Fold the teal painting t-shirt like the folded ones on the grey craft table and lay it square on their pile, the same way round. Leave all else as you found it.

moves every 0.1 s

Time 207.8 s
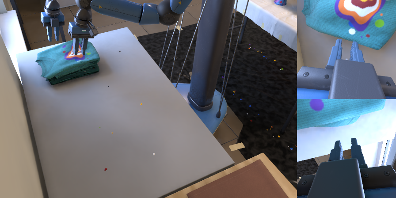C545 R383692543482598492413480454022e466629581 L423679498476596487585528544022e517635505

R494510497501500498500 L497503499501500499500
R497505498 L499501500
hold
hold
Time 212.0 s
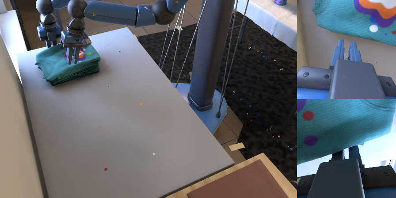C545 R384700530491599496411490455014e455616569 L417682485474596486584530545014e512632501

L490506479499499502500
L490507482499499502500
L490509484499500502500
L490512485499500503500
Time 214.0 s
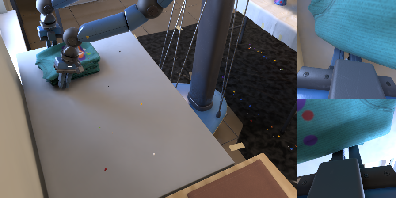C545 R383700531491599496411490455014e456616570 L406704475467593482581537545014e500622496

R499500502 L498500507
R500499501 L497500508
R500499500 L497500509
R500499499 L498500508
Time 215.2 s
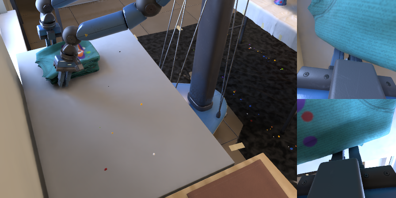C545 R383700533490599497411490455014e455616570 L405704477468593482581537546015e499621497

R500499498498500500500 L500500501
R500500501 L501500499
R499500504498500500500 L502500497
R499499505 L503499495501501500500
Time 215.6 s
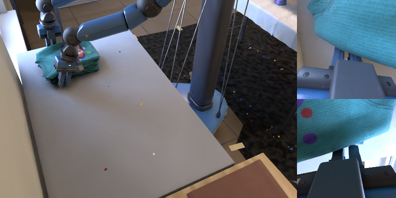C545 R382699533490599495411489455014e456618572 L406704476467593482581537545014e499622497

R499499505 L503498495501501501500
R499499504499500501500 L503499496500501501500
R500498504 L503499497500501500500
R501496504 L502495499
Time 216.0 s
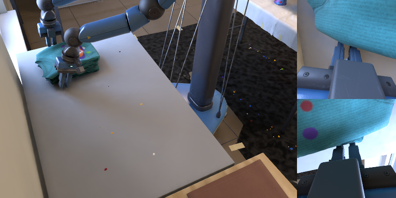C545 R382699535489599494411488455014e457620574 L407704475466593484582537544014e502624496

R501493503499500501506 L503492501501500498506
R503489503 L504487503
R505486505500499501515 L506482503501500498515
R505482505500499501500 L509479504501500497500
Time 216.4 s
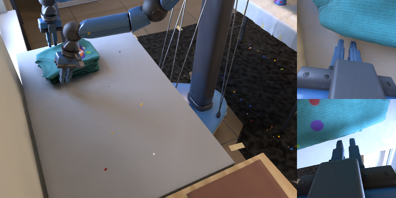C545 R383694537488599493412486455022e461624576 L409697476469594485583534545017e504626496

R506481505499500501523 L509477504501500498524
R507482504499500501500 L509480504501500498500
R507485504500499501510 L509483505501500497510
R507488502500499501500 L508485506501500497500
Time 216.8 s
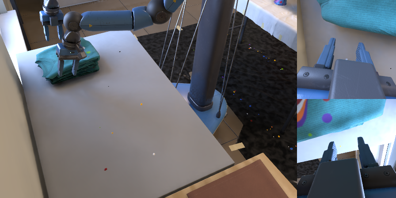C545 R386686539486599492413484454048e466628579 L413688478473595487584530545048e508629497

R509489501499499501509 L507487508502500497509
R511490499499499501500 L506489511502499496500
R512490497499499501509 L506490514502499496509
R513490496499499501500 L506490517502500496500
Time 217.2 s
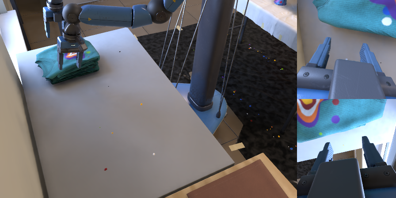C545 R390682538484598490413482453066e470631580 L416684482477597489585525546066e508629499

R515492495499499501500 L505491519501500496500
R516493493499499501500 L504492521501499497500
R517493493499499501500 L505493522502499497500
R515494493 L504494518502500497500
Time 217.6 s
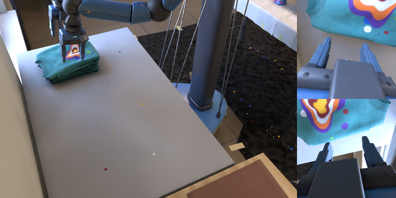C545 R398678535482598488415479452066e476635581 L418680492483598491586519548066e508629502

R512497495 L503496514501500498500
R506498497
L500500502
hold
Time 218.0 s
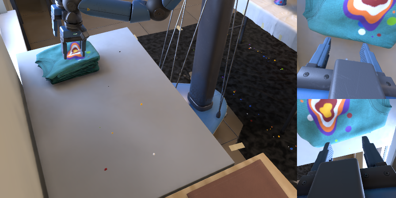C545 R400678534483598489415479452066e478636581 L419680495484598492586518548066e508629503

R500500500500500501500
hold
hold
R501502500500500499492 L500502500501500499496
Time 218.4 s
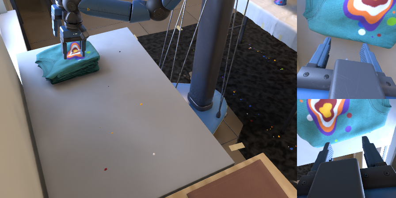C545 R401678534482598489415479452066e479636581 L419680495484598492586518548066e507629503

R502505501501500498500 L499504500501500498500
R504508502502500498500 L498506500501499498500
R506509502502499497500 L498508500501499498500
R506510502502499497500 L499509500502499498500
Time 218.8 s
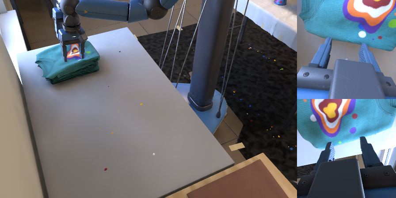C545 R402681535486599491414483451058e478636581 L418683495488599494586514549062e505627503

R505510502502500497500 L499508500502500497500
R506510502502500497500 L499508500501500497500
R506509502502500498500 L498509500501499498500
R506510503502500497500 L498509500502499498500
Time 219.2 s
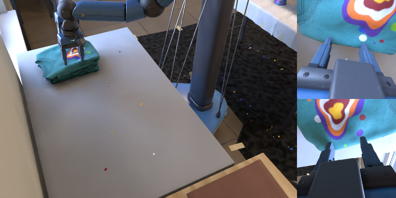C545 R405686536490599494414488451058e479636581 L417687495492600496586509550062e502625502

R506510503502500497500 L498509499502499497500
R506509502502500497500 L498509499501500497500
R506510502502500497500 L498508500501500498500
R504508502501500498500 L499507500501499498500
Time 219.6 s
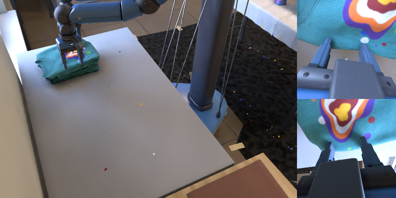C545 R407691537495600497413494450058e478636580 L416691495496600498586504551062e498621501

R503506501501500499500 L499504500501499498500
R502503501 L500502500
hold
hold
hold
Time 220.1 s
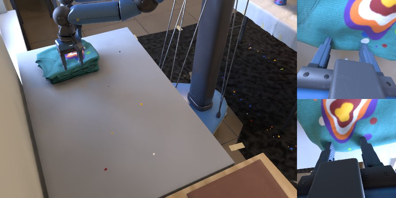C545 R408692537495600498413495450058e479636580 L416692495498600499586503551062e496619501

hold
hold
L500501500
R501501500 L500503500
L500503500
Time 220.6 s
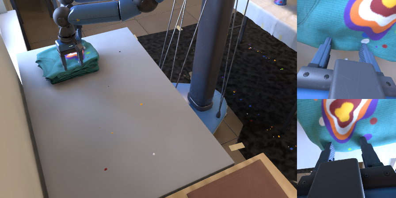C545 R408692537495600498413495450058e479636580 L416693495498600499586503551062e496619501

L500503500
R500500500 L500503500
R500501500 L500503500
hold
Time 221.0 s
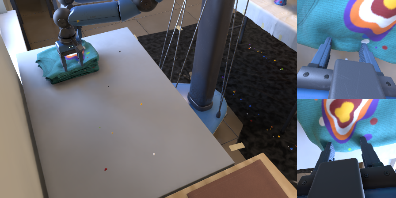C545 R408692537495600498413495450058e479636580 L416694495498600499586503551062e495618501

L500502500
R500500500 L500502500
L500502500
R500501500
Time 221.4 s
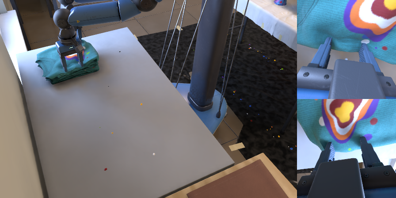C545 R408692537495600498413495450058e479636580 L416695495498600499586503551062e495618501

L501502500
hold
L500502500
R500501500
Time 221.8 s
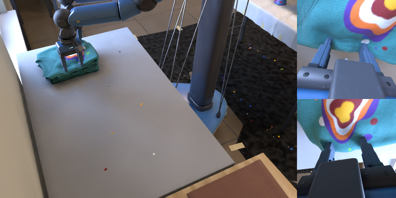C545 R408692537495600498413495450058e479636580 L416695495497600499586503551062e495618501

hold
L501503500
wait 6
R500501500
R500502500
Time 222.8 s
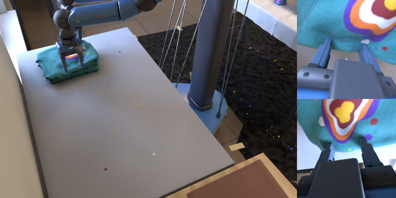C545 R408693537495600498413495450058e479636580 L416695495497600499586503551062e495618501

hold
R499502500
hold
R500502499
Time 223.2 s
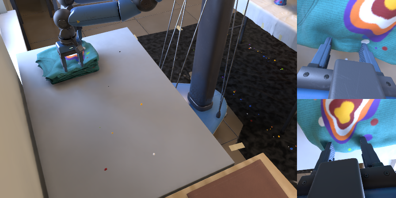C545 R408693537495600498413495450058e479636580 L416695495497600499586503551062e495618501

R500502499
R500502500
R499502500
R499503500
R500503500
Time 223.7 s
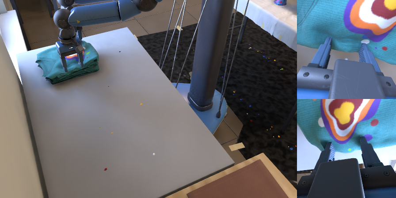C545 R408694537495600498413495450058e479636580 L416695495497600499586503551062e495618501

hold
R500503500
hold
hold
R500503500
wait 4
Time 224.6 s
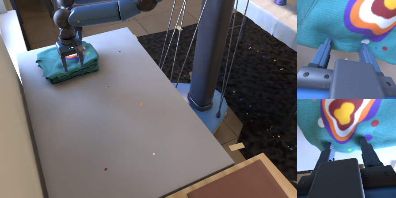C545 R408694537495600498413495450058e479636580 L416695495497600499586503551062e495618501

R500501500 L500501500
R500498500 L500499500
R500494500 L500496500
R500491500 L501492500
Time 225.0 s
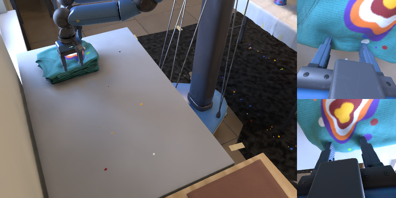C545 R408693537495600498413495450058e479636580 L416693495498600499586503551062e495618501

R500489500 L501490500
R500488500 L501489500500500501500
R499487500499500502500 L501488500499500503500
R498486500498500505500 L502488501498500505500
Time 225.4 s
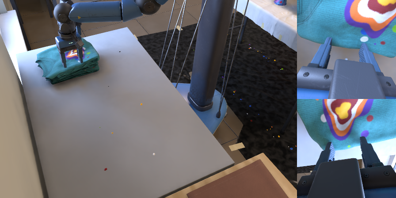C545 R408687537493600497413492450058e479636581 L416688495494600498586506551062e498621501

R498486501497500506500 L505487502497500505500
R497485500497500506500 L507486502497500506500
R495485500497500506500 L509485502497500506500
R494485500497500506500 L511485502497501506500
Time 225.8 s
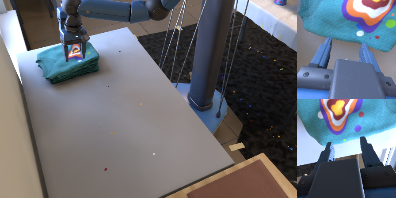C545 R406681537484598492415482451058e482638583 L420682495485599493585516551062e507628503

R495488501498500506500 L509487502498501505500
R496491501498500504500 L507490502499500503500
R498495500
L501499500
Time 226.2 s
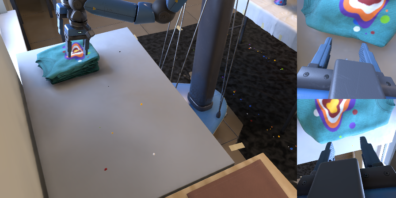C545 R404677537479597490416477451058e483638584 L422678496481598492584520550062e512632504

hold
hold
hold
L500499500
R502498502500501502510 L502497500499500502506
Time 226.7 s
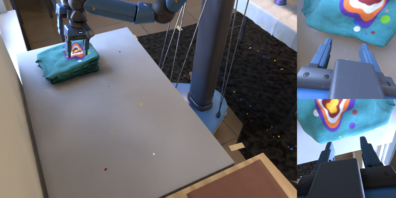C545 R404677537479597490416477451058e483638584 L422678496481598492584520550062e512632503

R504494504499501503500 L506493500498500503500
R508490507497501505517 L511489501497501505512
R512486511496501507500 L516485501497501507500
R514485512496501508523 L519484500496501507508
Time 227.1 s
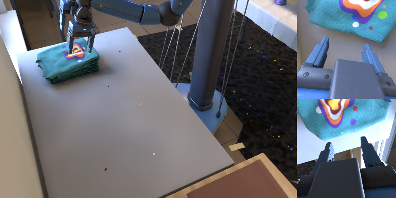C545 R408673540471595487417469454068e490641588 L426674496474596488583529548074e520636504

R514486511496501508500 L520484500496501507500
R514488511496501508506 L519486500496501508506
R514489511496501508500 L519488499496501508500
R514490510497501507507 L520490499496501507507
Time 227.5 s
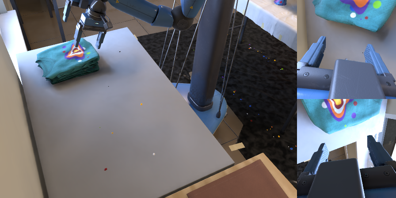C545 R414667545460589481421455458087e501645595 L435667496462591483579541545087e532641505

R515491509497501507500 L521491499496501507500
R516492509496501506500 L521491499496501507500
R517492509496501506500 L521492499496501507500
R517492509496501506500 L522492499496500507500
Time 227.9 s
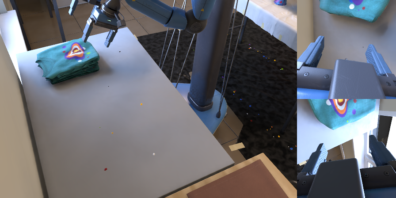C545 R421664549450584477425445462094e512646601 L445663495452585478575553541094e546645505

R517493509497501506500 L523493498496500507500
R517494509497501506500 L523494498496501507500
R517494509496501506500 L523494499496501506500
R518494509496501506500 L524495499497500506500
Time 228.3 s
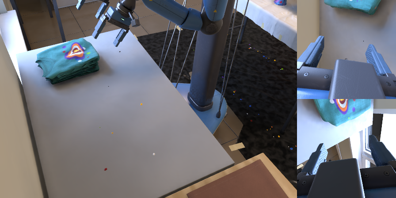C545 R429661553442577474430437466094e525645609 L455660495443578474569562537094e562646505

R518495509497501506500 L525496498497500507500
R516497508497501505500 L522497498496501506500
R513498506497501504500 L518498498497501505500
R508500504498501503500 L511500498498500503500
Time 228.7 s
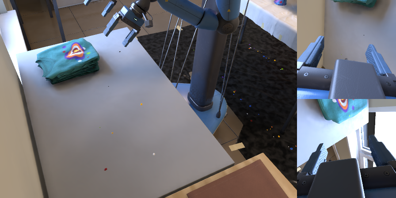C545 R436659557436571471435430470094e535642617 L465659494436571471563570533094e577644503

R503500501 L504501500
R500500500 L500500500500500500500
hold
hold
